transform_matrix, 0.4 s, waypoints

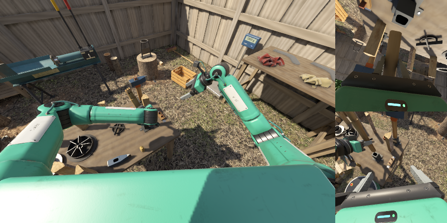R 616 -129 330, 24 61 -75, 93 -37 0, 110. L 582 155 200, 66 42 -62, -61 78 -13, 35. Base. Camera 130 -3 784, 60 -2 -80, -4 -100 0
right matrix: 0.274 0.931 0.242 0.616 0.703 -0.366 0.610 -0.129 0.656 0.003 -0.755 0.330; gripper: 0.110
left matrix: -0.426 -0.613 0.665 0.582 -0.467 0.779 0.418 0.155 -0.774 -0.132 -0.619 0.200; gripper: 0.035
base: 0.000 0.000 0.000

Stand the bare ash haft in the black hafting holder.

right matrix: 0.272 0.935 0.226 0.627 0.715 -0.354 0.604 -0.115 0.645 -0.003 -0.765 0.266
left matrix: -0.441 -0.502 0.743 0.573 -0.263 0.865 0.428 0.141 -0.858 -0.006 -0.514 0.185; gripper: 0.000
